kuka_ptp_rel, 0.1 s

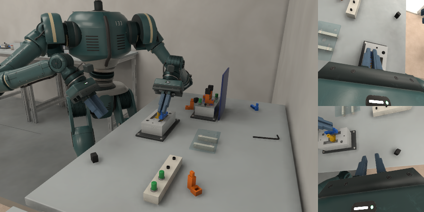R joints 41 50 -44 123 -121 69 11, 466 -131 116, 45 46 -76, 71 -70 0, 24. L joints 26 29 -28 118 -132 77 -5, 482 92 92, 46 -53 -71, -76 -65 -1, 6. Torso joints 412. Base. Camera 1254 -326 438, -83 43 -35, 46 89 1

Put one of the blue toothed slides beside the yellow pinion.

L: PTP_REL {A1 -0.06, A2 -0.01, A3 -0.04, A4 -0.02, A5 -0.06, A6 -0.07, A7 -0.01}
L: GRIP(0.0)
